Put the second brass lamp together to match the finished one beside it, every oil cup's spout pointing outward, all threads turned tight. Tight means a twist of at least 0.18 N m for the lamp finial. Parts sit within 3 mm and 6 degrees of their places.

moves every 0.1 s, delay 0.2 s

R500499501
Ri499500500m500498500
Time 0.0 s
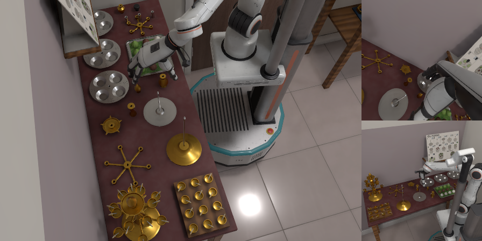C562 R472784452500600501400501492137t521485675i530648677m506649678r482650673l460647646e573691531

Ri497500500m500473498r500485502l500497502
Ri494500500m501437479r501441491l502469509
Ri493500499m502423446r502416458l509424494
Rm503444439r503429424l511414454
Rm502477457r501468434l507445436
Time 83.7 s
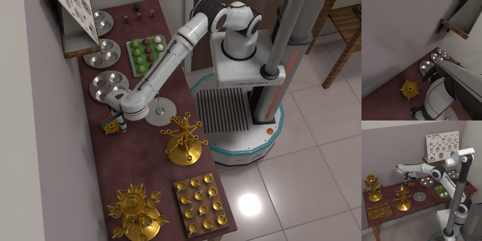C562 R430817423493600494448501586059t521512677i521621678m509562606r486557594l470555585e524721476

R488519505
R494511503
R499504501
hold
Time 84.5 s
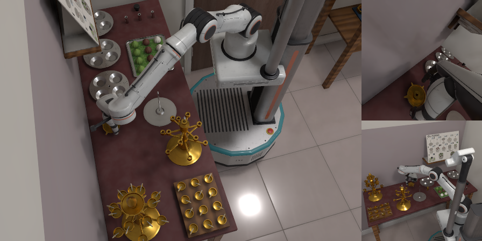C562 R422828426496600496449502586059t521512677i521621678m509562606r486557594l470555585e516732473

R501501501
R500505501500501500500
R500507501
R500507501
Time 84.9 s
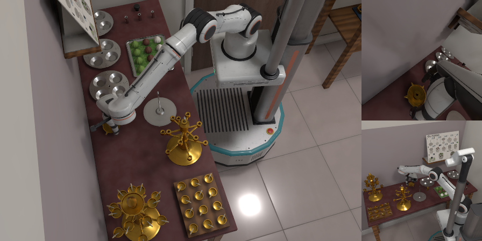C562 R422829426496600496449502586059t521512677i521621678m509562606r486557594l470555585e515732473

R501506501
R501507502
R501506501
R501504501
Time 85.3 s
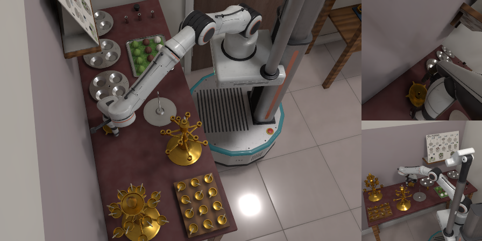C562 R422833426497600496449502586059t521512677i521621678m509562606r486557594l470555585e514734472

R501502501
R501500501
hold
Rt500503500i500498500
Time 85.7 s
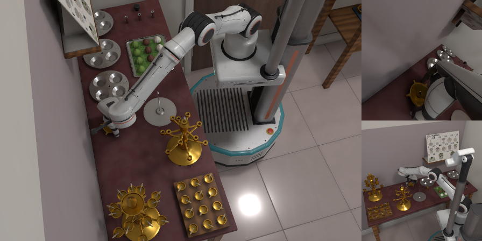C562 R422835426497600496449502586059t521512677i521621678m509562606r486557594l470555585e514734472

Rt500505500i500496500
Ri500496500
Rt500504500i500496500
Rt500504500i500495500
Rt500504500
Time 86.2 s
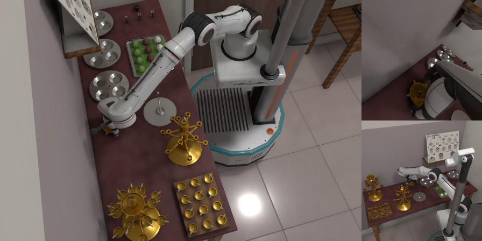C562 R422835426496600496449502586053t522516677i521618678m509562606r486557594l470555585e514734472

Rt500499500i500495500
Ri500495500
Ri500495500
Ri500499500
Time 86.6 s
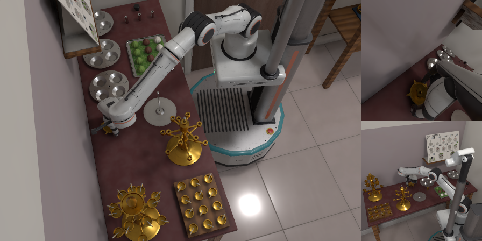C562 R422835426496600496449502586048t522518677i521612678m509562606r486557594l470555585e514734472

Rt500507499i501494499m500500498r500500499l500500499
Rt500515499i501487498m500499495r500500496l500500496
Rt501519498i502483497l501500496
Rm500500495r500500496l501501496
Rt501519498i502481497m500500495r500500496l501501496
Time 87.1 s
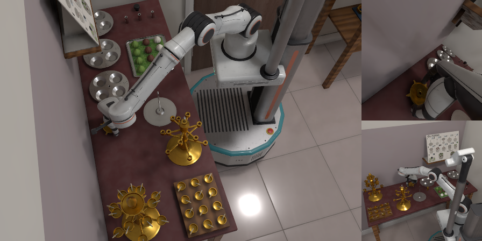C562 R422835426497600496449502586046t521519676i521608678m509562603r486557592l470555583e514734472

Rt501518498r500501496
Rm500500496r500501496l501501497
Rm500500496r500501496l500501497
hold
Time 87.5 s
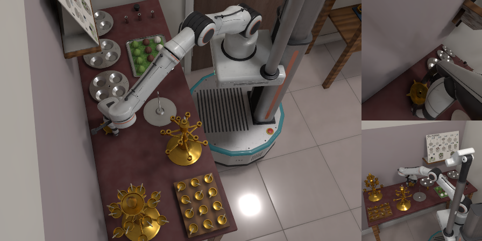C562 R422835426497600496449502586044t521520677i522608678m509561597r486557587l470556578e514734472

R502497501m500500496r500501496l500501497
hold
Rm500501497r499501497l500501498
hold
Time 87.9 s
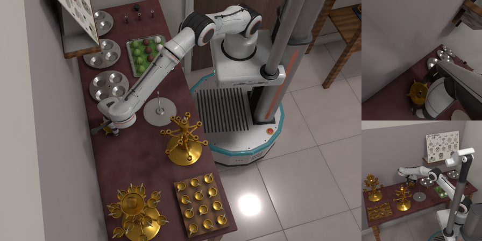C562 R422835426496600496449502586044t522520677i521608678m509561592r486558582l470558574e514734472

Rm500502498r499502499l500501499
hold
R501497501
R501495501
R501491501
R501488501
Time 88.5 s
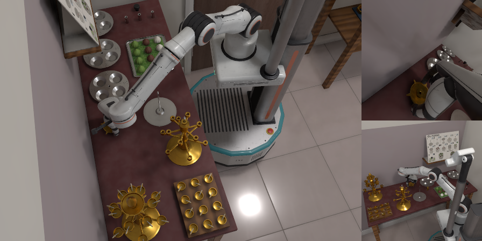C562 R422834426497600496449502586045t522520677i521608678m509564589r485560580l469559572e514734472

R502484500
R505479499
R511473497
R519469494499499500500
